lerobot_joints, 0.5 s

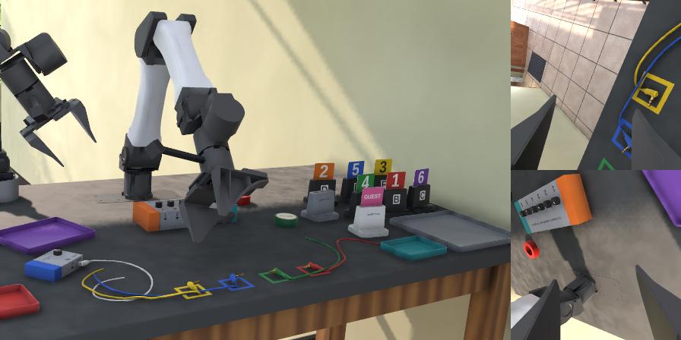R joints 75 4 106 33 84 -101, 199 123 144, 5 60 -80, -1 -80 -60, 75. L joints 1 19 110 0 85 104, 586 234 108, 77 -10 -62, -63 -23 -74, 75. Camera 1516 -207 434, -85 47 -22, 47 88 8
{"right_j1.pos": 75.2, "right_j2.pos": 4.3, "right_j3.pos": 106.2, "right_j4.pos": 32.9, "right_j5.pos": 84.2, "right_j6.pos": -101.3, "right_grip.pos": 99, "left_j1.pos": 0.9, "left_j2.pos": 18.7, "left_j3.pos": 109.8, "left_j4.pos": 0.3, "left_j5.pos": 84.8, "left_j6.pos": 103.6, "left_grip.pos": 100}

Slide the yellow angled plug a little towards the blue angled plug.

{"right_j1.pos": 75.2, "right_j2.pos": 4.3, "right_j3.pos": 106.2, "right_j4.pos": 32.9, "right_j5.pos": 84.2, "right_j6.pos": -101.3, "right_grip.pos": 99, "left_j1.pos": -1.5, "left_j2.pos": 16.1, "left_j3.pos": 102.7, "left_j4.pos": 18.3, "left_j5.pos": 82.6, "left_j6.pos": 111.3, "left_grip.pos": 100}
